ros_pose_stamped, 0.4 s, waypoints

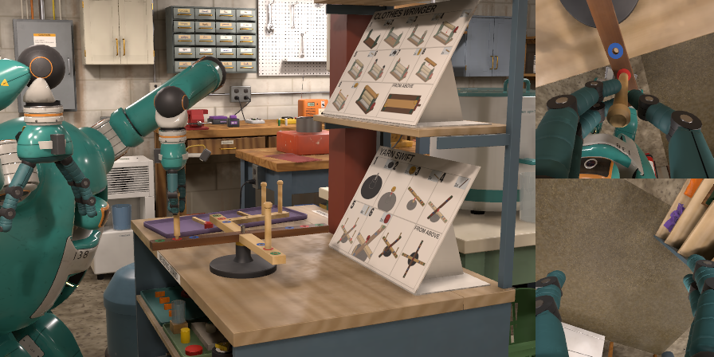R 288 -441 238, 0 0 -100, 49 87 -1, 126, tips 0 -75 146, 12 74 147, -12 74 147. L 353 3 164, 0 4 -100, 21 -98 -4, 5, tips 0 11 145, 12 -12 146, -12 -11 146. Base. Camera 836 -1426 470, -18 97 -16, 98 19 0
right_pose: {position: {x: 0.2881, y: -0.4407, z: 0.2385}, orientation: {x: -0.255, y: -0.967, z: 0.003, w: 0.001}}
right_gripper: {position: 0.1261}
right_thumb: {thumb_x: 0.0000, thumb_y: -0.0749, thumb_z: 0.1456}
right_index: {index_x: 0.0115, index_y: 0.0737, index_z: 0.1467}
right_middle: {middle_x: -0.0115, middle_y: 0.0737, middle_z: 0.1467}
left_pose: {position: {x: 0.3528, y: 0.0025, z: 0.1642}, orientation: {x: -0.994, y: -0.105, z: -0.003, w: 0.021}}
left_gripper: {position: 0.0051}
left_thumb: {thumb_x: 0.0000, thumb_y: 0.0110, thumb_z: 0.1452}
left_index: {index_x: 0.0115, index_y: -0.0119, index_z: 0.1463}
left_middle: {middle_x: -0.0115, middle_y: -0.0105, middle_z: 0.1459}
base: {forward: 0.0000, left: 0.0000, turn_left: 0.000}

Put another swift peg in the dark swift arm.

right_pose: {position: {x: 0.2880, y: -0.4406, z: 0.2383}, orientation: {x: -0.255, y: -0.967, z: 0.003, w: 0.001}}
right_index: {index_x: 0.0115, index_y: 0.0736, index_z: 0.1468}
right_middle: {middle_x: -0.0115, middle_y: 0.0736, middle_z: 0.1468}
left_pose: {position: {x: 0.3528, y: 0.0025, z: 0.1562}, orientation: {x: -0.994, y: -0.105, z: -0.003, w: 0.021}}
left_gripper: {position: 0.0018}
left_thumb: {thumb_x: 0.0000, thumb_y: 0.0096, thumb_z: 0.1446}
left_index: {index_x: 0.0115, index_y: -0.0100, index_z: 0.1458}
left_middle: {middle_x: -0.0115, middle_y: -0.0097, middle_z: 0.1456}
base: {forward: -0.0001, left: 0.0002, turn_left: 0.000}
